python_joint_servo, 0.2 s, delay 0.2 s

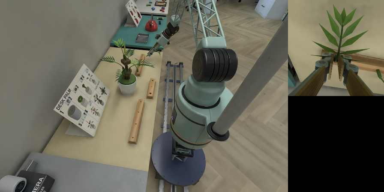R joints 79 62 95 66 39 -143, 386 -785 792, 58 5 -81, -9 100 0, 11. Torso joints 193. Base. Camera 251 574 1583, 9 -68 -72, -99 -15 2
arm.servo_j([1.375, 1.088, 1.660, 1.160, 0.686, -2.498])
arm.gripper.move(0.011)
torso.move(0.193)
base.move(0.000, 0.000, 0.000)

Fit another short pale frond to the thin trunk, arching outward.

arm.servo_j([1.376, 1.086, 1.659, 1.155, 0.693, -2.493])
arm.gripper.move(0.000)
